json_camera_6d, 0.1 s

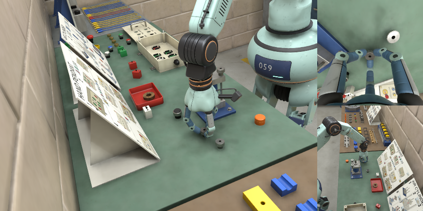R 133 70 811, 15 82 55, -68 49 -55, 19, tips 0 -18 146, 15 8 146, -15 9 146. Base. Camera 546, -15 -82 -55
{"arm": {"position": [0.133, 0.070, 0.811], "rotation": [0.720, 0.289, -0.631, -0.677, 0.490, -0.549], "gripper": 0.019, "thumb": [0.000, -0.018, 0.146], "index": [0.015, 0.008, 0.146], "middle": [-0.015, 0.009, 0.146]}, "base": [0.000, 0.000, 0.000]}

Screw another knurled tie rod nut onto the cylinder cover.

{"arm": {"position": [0.132, 0.068, 0.809], "rotation": [0.720, 0.289, -0.631, -0.677, 0.490, -0.549], "gripper": 0.004, "thumb": [0.000, -0.007, 0.141], "index": [-0.001, 0.000, 0.138], "middle": [0.000, 0.000, 0.137]}, "base": [0.000, 0.000, 0.000]}
